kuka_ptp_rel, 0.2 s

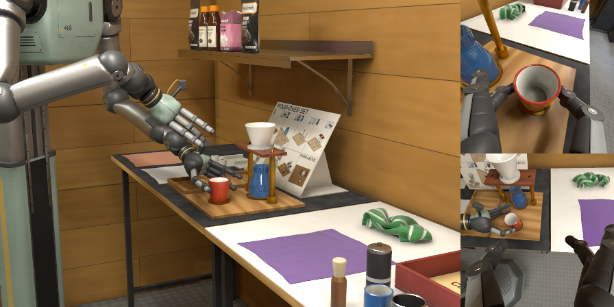R joints 21 36 -24 112 -65 -30 150, 550 -99 1055, 44 55 -71, 79 -62 1, 98, tips 0 -60 146, 23 103 129, 0 56 147, -23 103 129. L joints -8 17 -25 91 -4 -17 102, 546 96 860, 78 -36 -50, -42 -91 0, 62, tips 0 39 145, 23 -84 143, 0 -40 147, -23 -78 145. Torso joints 912. Base. Camera 1241 -1574 1333, -36 91 -20, 93 36 -1

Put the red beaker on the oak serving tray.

R: GRIP(83.2)
R: SET_thumb({thumb_x 0.0, thumb_y 3.7, thumb_z 1.0})
R: SET_middle({middle_x 0.0, middle_y -6.7, middle_z 0.8})
L: GRIP(79.0)
L: SET_thumb({thumb_x 0.0, thumb_y 7.9, thumb_z 0.0})
L: SET_index({index_x 0.0, index_y -10.5, index_z -7.3})
L: SET_middle({middle_x 0.0, middle_y -6.8, middle_z 0.0})
L: SET_ring({ring_x 0.0, ring_y -10.4, ring_z -6.2})
